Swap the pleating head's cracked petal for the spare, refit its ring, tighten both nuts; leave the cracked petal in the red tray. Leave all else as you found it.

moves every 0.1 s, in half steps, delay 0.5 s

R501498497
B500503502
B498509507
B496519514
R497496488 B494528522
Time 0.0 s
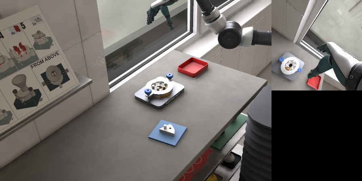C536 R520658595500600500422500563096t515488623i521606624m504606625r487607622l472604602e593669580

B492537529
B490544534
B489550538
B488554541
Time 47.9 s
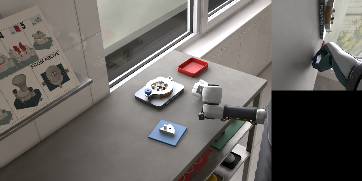C536 R569738567551564557425500567013t514527624i515566626m507545562r490542556l478542551e635709494

Rt500495500i500505500
R498498499t500492500i500508500m500499505r500500503l500498504
Rt500495500i500505500m500498507r500499504l500499503
Rm499499508r499500505l501498506
Rt501500500m499500506r500499504
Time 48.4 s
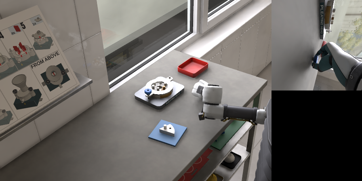C536 R569738567551564557425500567016t514526624i515568626m507545562r490542556l478542551e636709494

Rm500500505r500500503l500500503
R499494497t500498500i500502500m500500502r500500502l500500502
R499482497t500498500m500500502r500500502l500500502
R498468499i500501500
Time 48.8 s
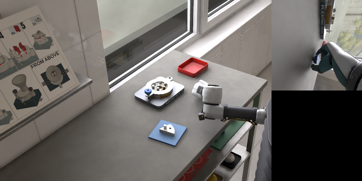C536 R569738567551564557425500567025t514519624i515575626m507543568r490542559l478540554e636709494

R491458499496500502500
R479456500493502505500r500499501
R454454499486502513500
R431456499480502518500r500499501
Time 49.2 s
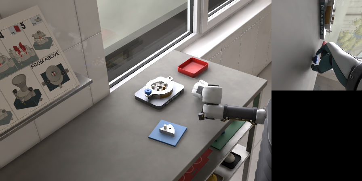C536 R569738567551564557425500567026t515518624i515576626m506543573r490542563l478539558e635709494

R407456501474500524500
R397458502471500527500
R392460502470500529500
R391460501469502530500
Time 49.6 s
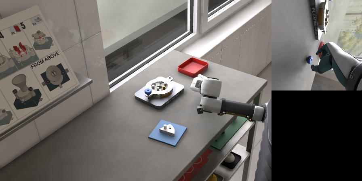C536 R566730567550568555426500567028t515517624i515576626m506543574r490541565l478539559e633709495

R390464503469502530500
R390466503470500529500
R390472503470500529500
R392476502470500529500
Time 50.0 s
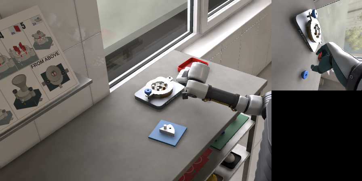C536 R547723567537584541426500567028t515517624i515576626m506543574r490540566l478539559e619706500

R402482501472502528500
R418488501477502524500
R444502500485500517500
R469510498491500511500
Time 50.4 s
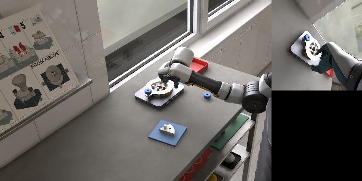C536 R525717568520596521427501568028t515517624i515576626m506543574r490540566l478539559e602698507

R488512497
R498508499498500503500
hold
hold
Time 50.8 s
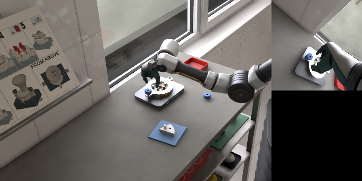C536 R505715568504600503427501569028t515517624i515576626m506543574r490540566l478539559e590689512

hold
hold
hold
hold
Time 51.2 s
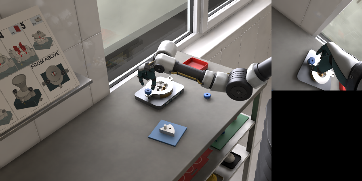C536 R502718568500600500427500568028t515517624i515576626m506543574r490540566l478539559e588687513

R503496495
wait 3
R502510497
R503526495
R503534495
R503530495
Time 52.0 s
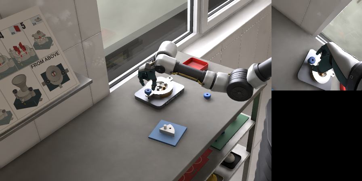C536 R503718567500600500427500568028t515517624i515576626m506543574r490540566l478539559e589688513

R508516491
R512504484
R509496464
R508496447
R522496446
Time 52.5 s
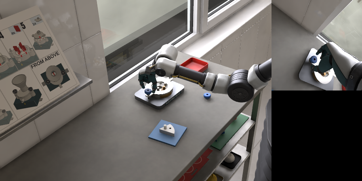C536 R503723567500600500427501568028t515517624i515576626m506543574r490540566l478539559e590689513

R543496462i501491499
R553498496i500489499
R550498529i499491499
R524496551
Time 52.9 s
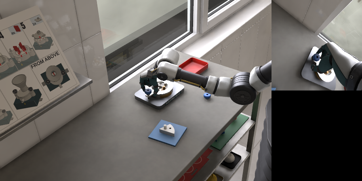C536 R504725564500600500427500568030t515517624i514580626m506543574r490540566l478539559e592691511

R492498553
R461498528i499504500
R446498497i499508501
R454498464i500508501
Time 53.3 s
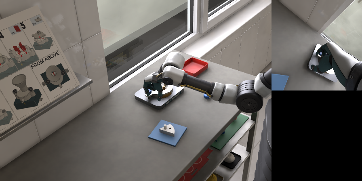C536 R509725557500600500427500568027t515517624i516575625m506543574r490540566l478539559e597696506

R471496442i501504501
R509496441500498500500i502496500
R539496460i502491500
R556496496i501489500
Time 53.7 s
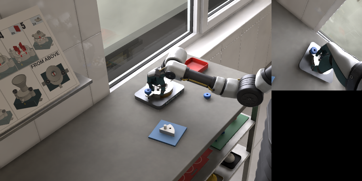C536 R511725566500600500427500569024t515517624i515569624m506543574r490540566l478539559e597694512

R550496529i500490499
R524498551
R492500553
R461498528i499504501
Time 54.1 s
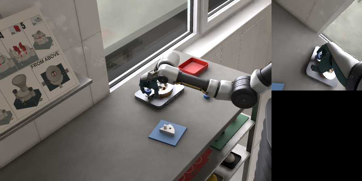C536 R505725559500600500427500568032t515517624i515585626m506543574r490540566l478539559e593693507

R445498496i499508501
R454498464i499508501
R471496439i501505501
R509496441
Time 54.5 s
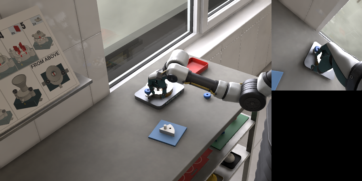C536 R513724561500600500427500568025t515517624i516569624m506543574r490540566l478539559e600696510

R540496459i502491500
R556496496i501490500
R550496529i500490499
R524498551
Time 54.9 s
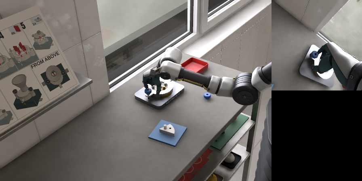C536 R506724565500600500427500569030t515517624i513581625m506543574r490540566l478539559e593692511

R490500552
R461498528i498505500
R445498496i498508501
R454498464i499509501
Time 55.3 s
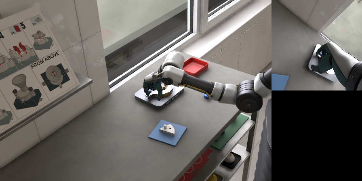C536 R509724557500600500427500568028t515517624i517577626m506543574r490540566l478539559e597696506

R469496438i500506501
R509496441i502497500
R540496459i502492500
R556496496i502490500
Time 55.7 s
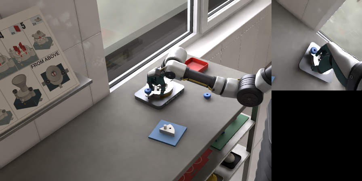C536 R511724566500600500427500568024t515517624i515569624m506543574r490540566l478539559e597694512

R550496529i500490500
R524496551i499495499
R492500553
R462500529i498505500
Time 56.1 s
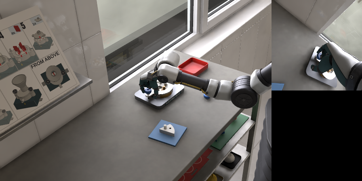C536 R504724559500600500427500568032t515517624i514585626m506543574r490540566l478539559e593693507

R445500503i498509501
R450498494i499509501
R462496494i500507501
R481496501i501501501
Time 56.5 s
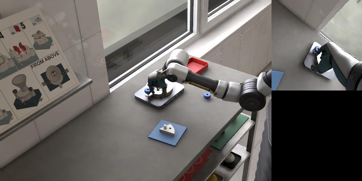C536 R513724561500600500427500568024t515517624i516569625m506543574r490540566l478539559e599696510

R493494505i501499500
R500494504
Ri500498500
Ri500499500
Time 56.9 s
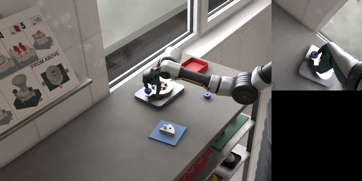C536 R506724567500600500427500569029t515517624i513578625m506543574r490540566l478539559e592691512

hold
hold
hold
R508494491
